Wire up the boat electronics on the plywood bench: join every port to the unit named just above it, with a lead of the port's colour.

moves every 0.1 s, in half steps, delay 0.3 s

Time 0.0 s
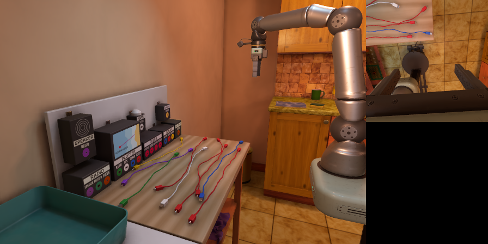C515 R591523544500600500540500592110e642472469

hold
B501500505
B505500517
B509500533
B513500548
B515499558
B517498564
B517498566
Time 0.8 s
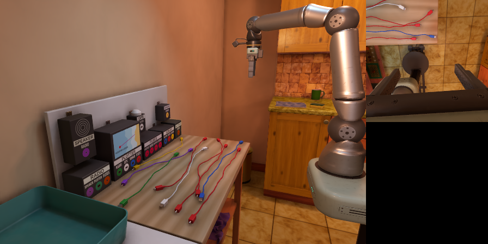C515 R582523539500600500533500594110e639472469

B516497563
B513496554
B510497542
B506498528
B502499513
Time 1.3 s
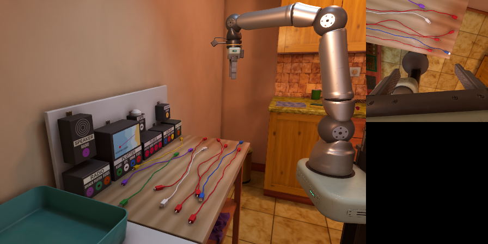C515 R555523521500600500509500600110e628472467

hold
hold
hold
hold
hold
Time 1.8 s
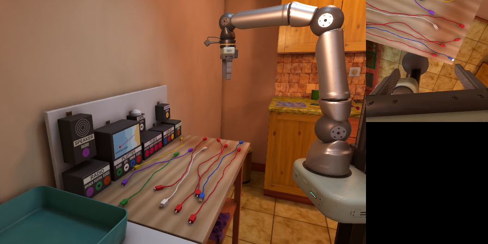C515 R549523515500600500502500600110e625472466

R487504493500502504460
R472510485501504508460
R450518472500508514460
R429524462500510520462
R414528454503512526500
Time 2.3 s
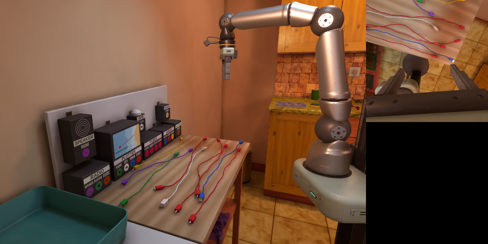C515 R547524514498600500503500600077e625472466

R407530449503514528500
R405530449504514530500
R403532449506514530500
R405532449506516530500
R405530449506514530500
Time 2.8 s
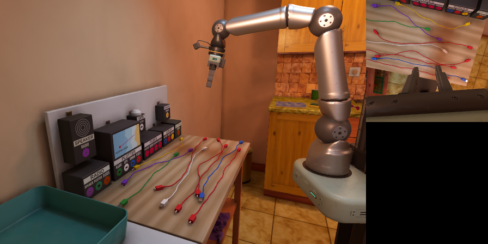C515 R525531503477597504514500599032e622472464

R412528452507512525500
R420526457507512523500
R442518469504510518500
R466510482503506512500
R483504492
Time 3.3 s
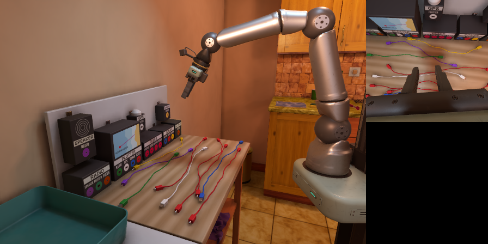C515 R500540489454588513527500596032e615474461

R496502498500500502500
R500500500
hold
R500500502500500500508
R500500518
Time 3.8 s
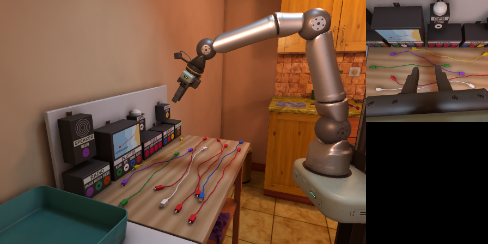C515 R493542485448584517531500595032e611475459

R502504536500504500500
R504526564500512500500
R504550586500520500500
R506564600500528498500
R506570604500534498500
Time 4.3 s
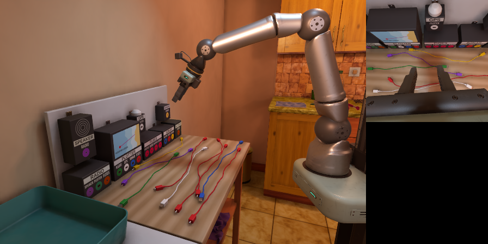C515 R493543491449584518533500594040e610475460

R506572604500536498500
R506572604498538498500
R506572602498538498500
R506572600500538498500
R506572600500540500500
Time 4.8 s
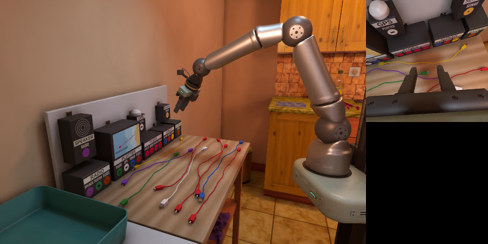C515 R495562519458585532560500580040e599480464

R506574600500540500500
R508576600498536498500
R506578598498534498500
R507576592500530500500
R505574580500524500500
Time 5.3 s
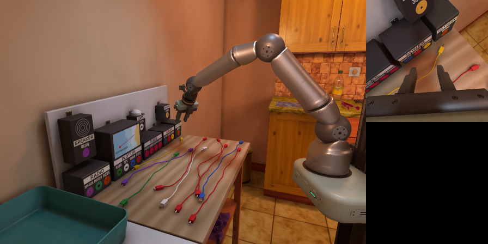C515 R497582547473586543585500552040e579493470

R502558554500516500500
R501542528500508500500
R501520510
R500506504
hold
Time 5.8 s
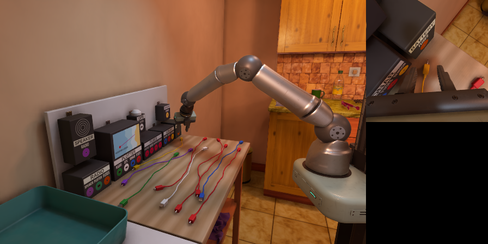C515 R498601568485587547595500532040e565511482

hold
R500518496500502500500
R501536494500504500500
R499542494500504500500
R500534498
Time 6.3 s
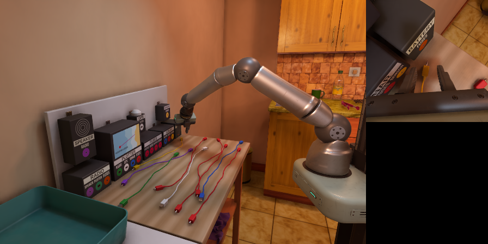C515 R498603569485587547595500531040e564513483

R500520500
hold
hold
R500500500500500500460
hold
